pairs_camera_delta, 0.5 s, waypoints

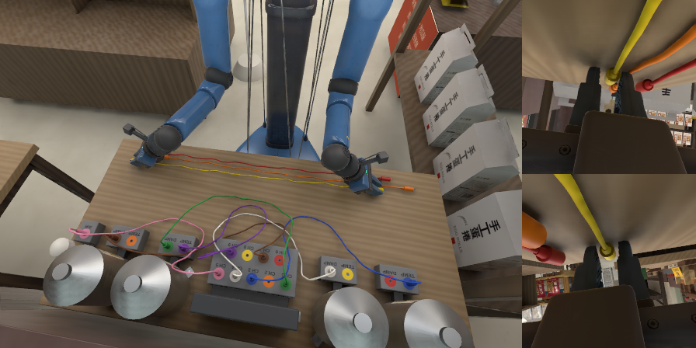R -432 -51 859, -73 24 65, -14 87 -47, 20. L 371 46 789, 75 41 52, 15 -87 47, 19. Base. Camera 1541, -2 -48 -88

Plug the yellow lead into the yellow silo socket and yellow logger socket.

R: position x=+0 y=+0 z=+0 rotation rx=+0.0 ry=+0.1 rz=+0.1 grip=-20 | L: position x=+1 y=+1 z=+3 rotation rx=+0.1 ry=-0.4 rz=+0.1 grip=-19 | base forward=+0 left=+0 turn_left=+0.0
